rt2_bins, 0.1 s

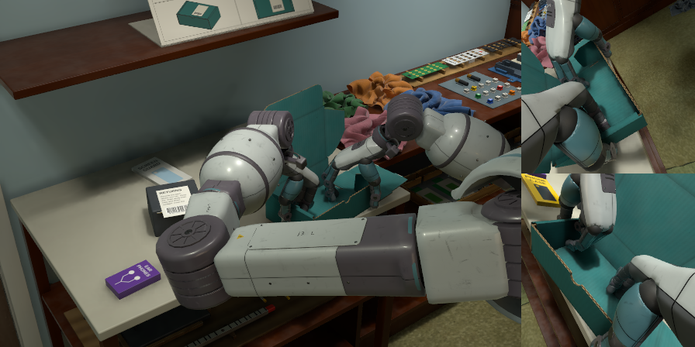R 699 -71 826, -6 -3 -100, 86 50 -7, 84, tips 22 6 154, 30 110 154, 6 110 154. L 710 110 832, -4 29 -96, -16 94 29, 3, tips 22 -41 152, 24 -73 152, 9 -54 86. Base. Camera -287 881 1732, 70 -48 -52, -57 -82 -2

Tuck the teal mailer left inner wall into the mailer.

0 128 128 128 128 128 128 82 128 128 128 128 128 128 128 128 128 128 128 127 128 128 128 254 128 127 127 128 129 128 128 127 127 128 128 128
